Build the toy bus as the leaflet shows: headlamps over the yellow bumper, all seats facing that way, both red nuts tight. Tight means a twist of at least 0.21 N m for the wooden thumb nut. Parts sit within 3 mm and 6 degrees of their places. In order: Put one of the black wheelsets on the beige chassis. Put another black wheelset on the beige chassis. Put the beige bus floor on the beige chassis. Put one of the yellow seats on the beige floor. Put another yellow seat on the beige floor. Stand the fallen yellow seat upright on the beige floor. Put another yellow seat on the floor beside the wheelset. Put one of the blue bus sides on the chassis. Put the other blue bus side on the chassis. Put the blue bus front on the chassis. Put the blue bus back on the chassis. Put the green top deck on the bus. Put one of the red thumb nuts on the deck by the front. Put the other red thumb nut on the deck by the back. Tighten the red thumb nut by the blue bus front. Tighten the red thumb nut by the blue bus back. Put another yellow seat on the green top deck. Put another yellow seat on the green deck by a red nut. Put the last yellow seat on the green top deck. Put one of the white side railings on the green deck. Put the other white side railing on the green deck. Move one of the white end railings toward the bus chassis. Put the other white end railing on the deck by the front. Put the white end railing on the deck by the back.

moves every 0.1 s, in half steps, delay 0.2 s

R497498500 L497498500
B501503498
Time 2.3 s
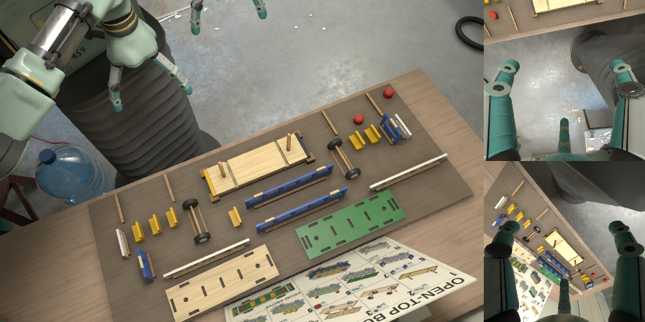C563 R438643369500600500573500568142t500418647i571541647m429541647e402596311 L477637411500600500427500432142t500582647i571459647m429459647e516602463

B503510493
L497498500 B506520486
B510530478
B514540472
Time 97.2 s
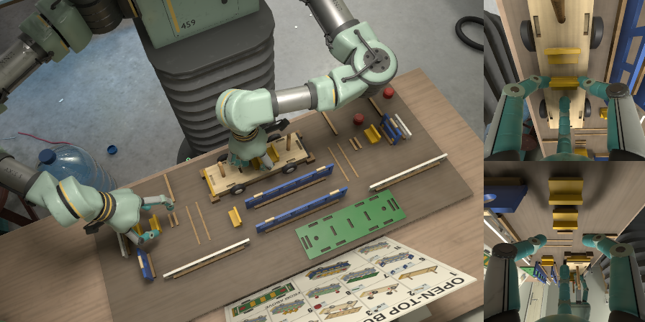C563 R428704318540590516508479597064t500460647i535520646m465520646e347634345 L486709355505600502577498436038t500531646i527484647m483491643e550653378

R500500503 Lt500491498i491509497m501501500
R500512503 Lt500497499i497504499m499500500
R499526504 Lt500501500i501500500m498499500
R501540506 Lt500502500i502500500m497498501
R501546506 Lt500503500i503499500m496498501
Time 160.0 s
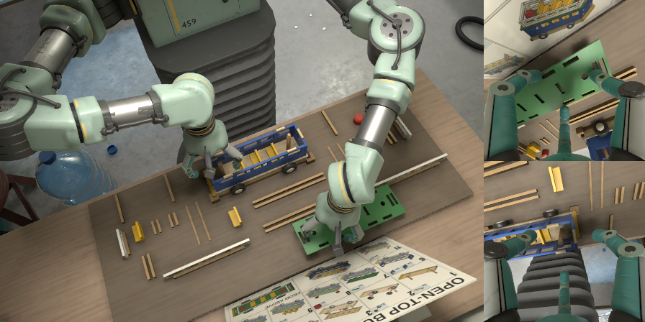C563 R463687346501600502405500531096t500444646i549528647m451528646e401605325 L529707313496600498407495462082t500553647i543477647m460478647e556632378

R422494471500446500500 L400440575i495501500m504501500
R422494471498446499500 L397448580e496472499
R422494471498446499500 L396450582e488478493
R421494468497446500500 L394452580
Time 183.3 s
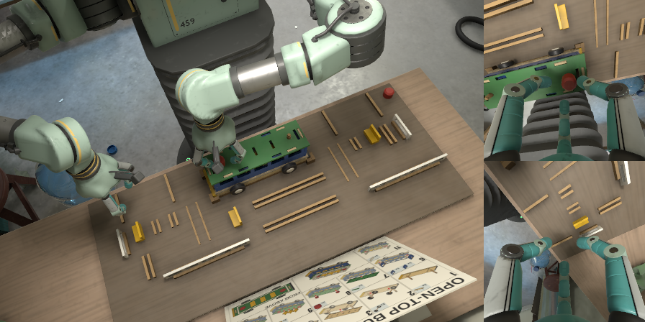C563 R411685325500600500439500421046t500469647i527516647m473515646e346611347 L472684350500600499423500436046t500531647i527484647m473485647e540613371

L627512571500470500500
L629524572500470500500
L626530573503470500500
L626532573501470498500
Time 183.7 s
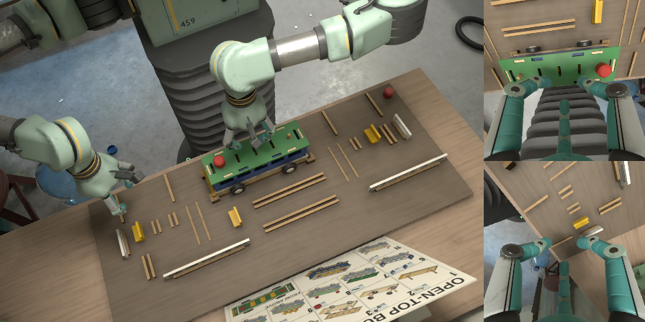C563 R412685325500600500439500421046t500469647i527516647m473515646e346611347 L488682359500600499432499427046t500531647i527484647m473485647e555614378

L626534573501470498500
L627534574500470500500
L627532574500470500500
L627532574500468500500
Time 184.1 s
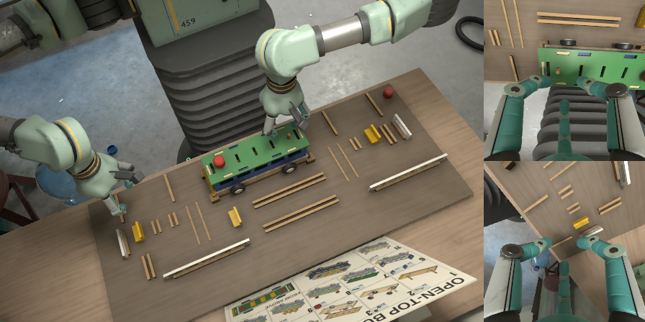C563 R412685325500600500439500421046t500469647i527516647m473515646e346612347 L507687369500600499445499417046t500531647i527484647m473485647e573618392

L626532573500468500500
L626534573501470498500
L626534573501470498500
L626532573501470498500
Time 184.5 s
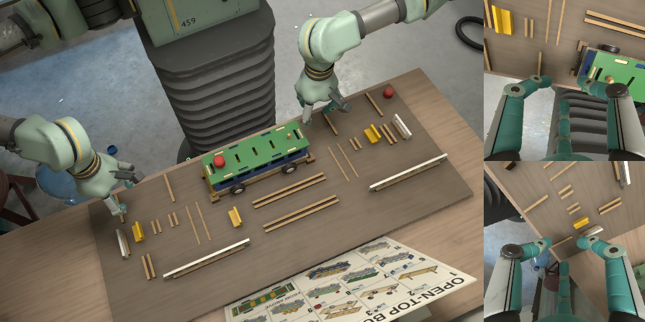C563 R412685325500600500439500421046t500469647i527516647m473515646e346612347 L530693381500600499462499408046t500531647i527484647m473485647e591623419

L627532571500470500500
L627532571500470500500
L627532571500470500500
L626532573500470500500
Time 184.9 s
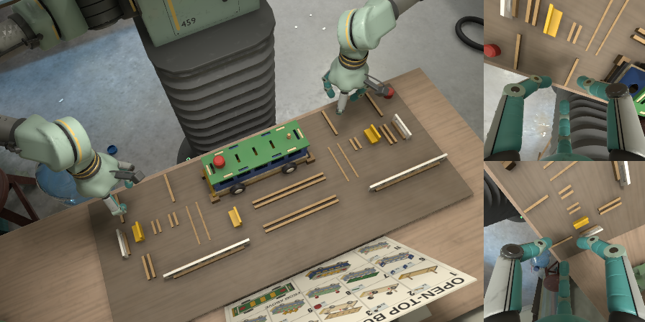C563 R412685325500600500439500421046t500469647i527516647m473515646e346612347 L547698391500600500475500403046t500531647i527484647m473485647e597625438

L624532571501470498500
L617530568501472498500
L603526560500474497500
L581520546498480499500
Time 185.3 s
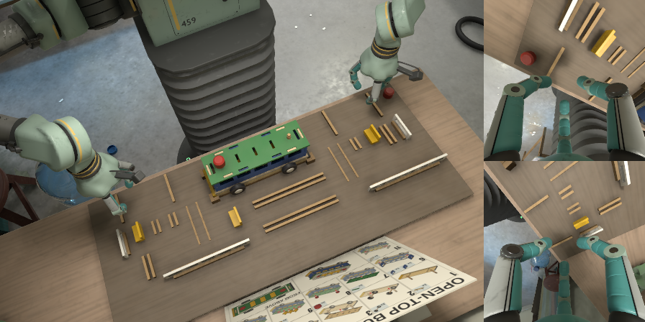C563 R412685325500600500439500421046t500469647i527516647m473515646e346612347 L567703402499600500491500400046t500531647i527484647m473485647e599628463

L556514532498486499500
L531506519
hold
hold
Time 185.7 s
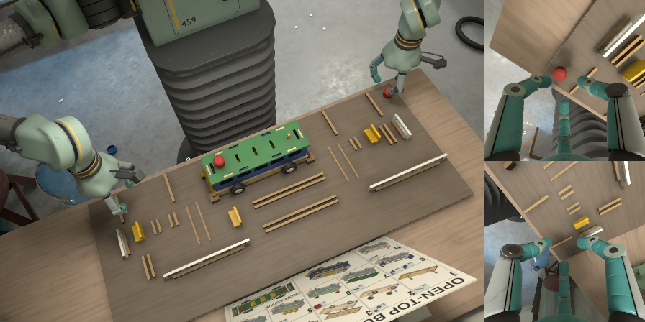C563 R412685325500600500439500421046t500469647i527516647m473515646e346612347 L581707410500600499503499400046t500531647i527484647m473485647e597630476

hold
hold
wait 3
L497496500
hold
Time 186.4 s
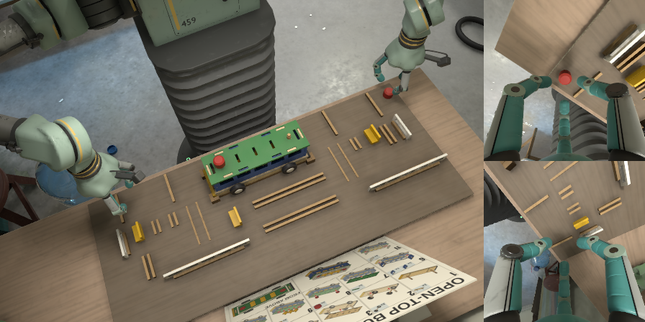C563 R412685325500600500439500421046t500469647i527516647m473515646e346612347 L583708411500600499504499400046t500531647i527484647m473485647e596630478

hold
L497498500
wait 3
L499514502
L497530500502500501500
L497548500
L497554500
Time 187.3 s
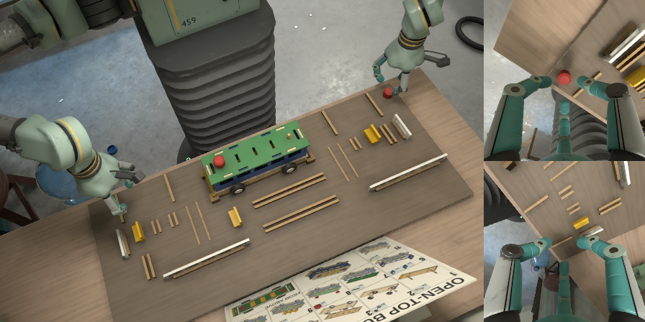C563 R412685325500600500439500421046t500469647i527516647m473515646e346612347 L583709410500600499504499400046t500531647i527484647m473485647e596630477

L499548502
L499536502
L499520502
hold
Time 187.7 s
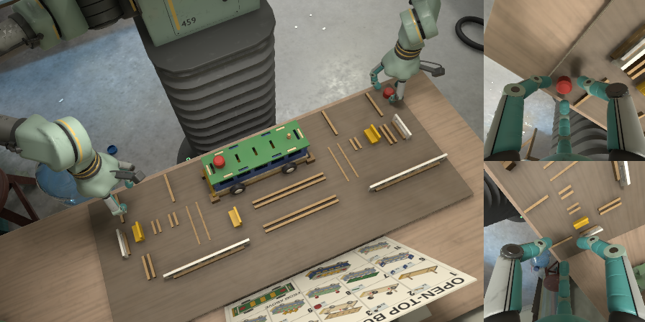C563 R412685325500600500439500421046t500469647i527516647m473515646e346612347 L582717410499600500505500400046t500531647i527484647m473485647e597631474

L499502502
hold
hold
hold
Lt500495500i496503500m504502500
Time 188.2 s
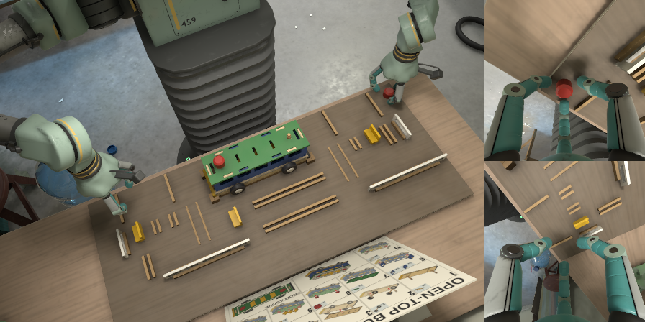C563 R412685325500600500439500421046t500469647i527516647m473515646e346612347 L582719410500600500504500400046t500531647i527484647m473485647e597632473

Lt500487500i489507500m511506500
Lt500487500i489507500m511506500
Lt500488499i489506499m511506499
Lt500496499i495503498m506503498
Lt500493496i490506495m509505495
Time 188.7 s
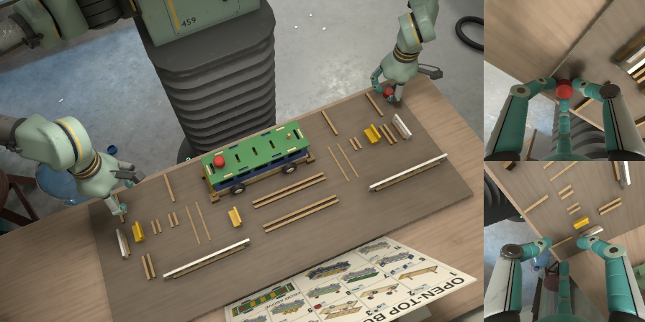C563 R412685325500600500439500421046t500469647i527516647m473515646e346612347 L582719410500600500504500400027t500521647i519489647m481489647e597632473

Lt500489495i486509492m514508492
Lt500489495
L499496502i486508492
L499486502
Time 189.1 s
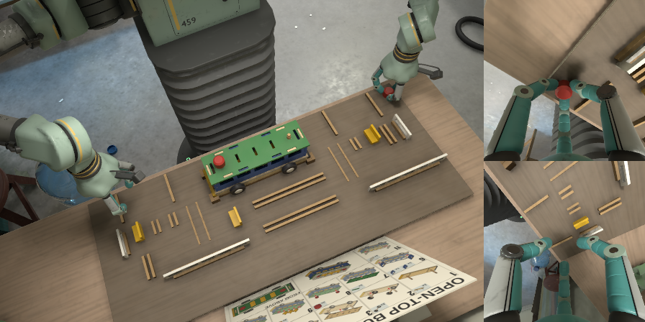C563 R412685325500600500439500421046t500469647i527516647m473515646e346612347 L582719410500600500504500400022t500518646i517490647m484491646e597632473

L496476499501498498500
L482458491501492498500e504488491
L463446479500486500500e507484475
L433440462500474500500
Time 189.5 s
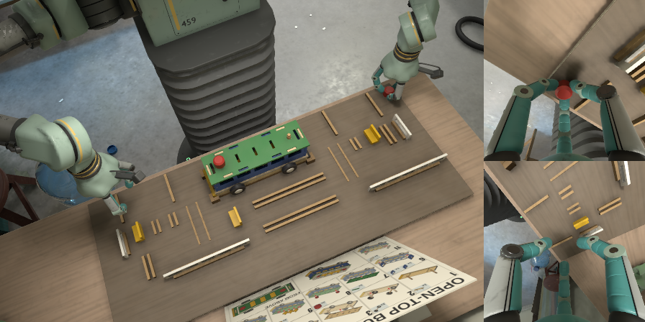C563 R412685325500600500439500421046t500469647i527516647m473515646e346612347 L582717410500600500505500400021t500518646i517491646m484491646e597631474

L410440447500464500500
L393444436500458500500
L385446430500454500500
L381450428500454500500
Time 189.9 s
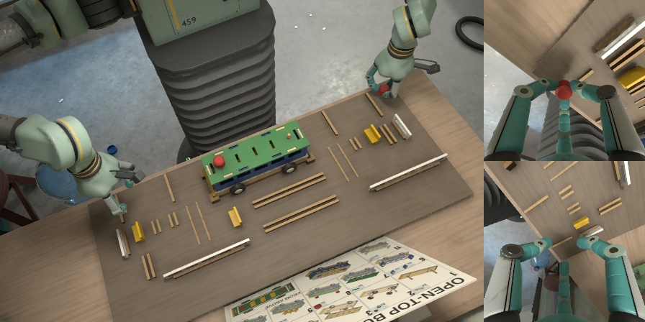C563 R412685325500600500439500421046t500469647i527516647m473515646e346612347 L575710405500600500516500401021t500518646i517491646m484491646e598629468

L379452428500452500500
L379452428500452500500e483492344
L379452428500452503500e471492345
L380452430499452502500e460488347
